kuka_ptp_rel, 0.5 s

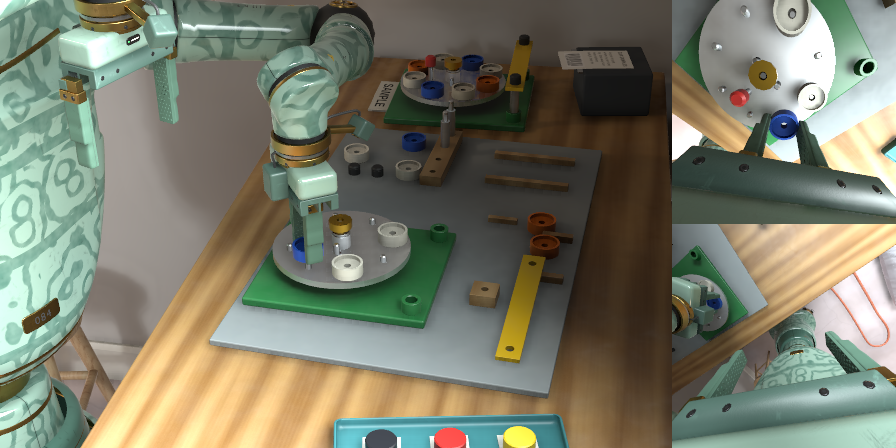R joints 137 12 -87 101 -90 113 -125, 349 12 295, 0 0 -100, 0 -100 0, 110. L joints 88 49 -73 122 130 -125 -10, 427 202 82, 0 0 -100, 82 -57 0, 36. Torso joints 266. Base. Camera 1135 -722 794, -50 70 -51, 82 57 -4

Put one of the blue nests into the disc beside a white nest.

L: PTP_REL {A1 -2.49, A2 0.01, A3 0.05, A4 0.14, A5 -3.08, A6 1.21, A7 -1.01}
L: GRIP(26.2)
